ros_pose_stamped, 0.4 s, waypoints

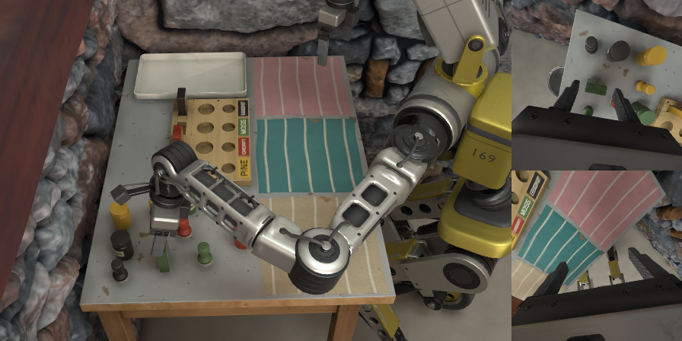R 345 -61 197, 0 0 -100, 0 -100 0, 110. L 401 546 100, 20 16 -97, 61 -79 0, 61. Base. Camera -120 994 1004, 37 -57 -74, -84 -54 0
right_pose: {position: {x: 0.3447, y: -0.0606, z: 0.1966}, orientation: {x: -1.000, y: 0.001, z: 0.000, w: 0.001}}
right_gripper: {position: 0.1100}
left_pose: {position: {x: 0.4007, y: 0.5463, z: 0.0999}, orientation: {x: -0.938, y: -0.320, z: -0.123, w: 0.043}}
left_gripper: {position: 0.0613}
base: {forward: 0.0000, left: 0.0000, turn_left: 0.000}

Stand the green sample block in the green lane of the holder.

left_pose: {position: {x: 0.4002, y: 0.5462, z: 0.0421}, orientation: {x: -0.940, y: -0.316, z: -0.123, w: 0.043}}
base: {forward: 0.0003, left: 0.0000, turn_left: 0.000}
